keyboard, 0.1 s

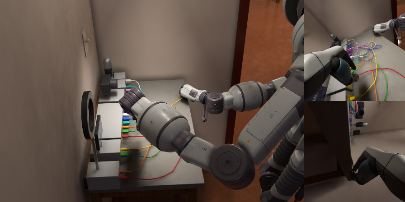R 150 1073 1622, -4 48 87, -85 -47 22, 0, tips 21 45 153, 24 73 154, 8 54 85. L -93 955 1207, -1 100 9, 15 9 -99, 7, tips 21 -39 153, 24 -78 155, 9 -55 93. Base. Camera 1084, -2 57 82, 100 4 0

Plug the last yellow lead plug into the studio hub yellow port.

R> r1 thumb 0 2 -1 index 0 -2 -1 middle 0 0 -1
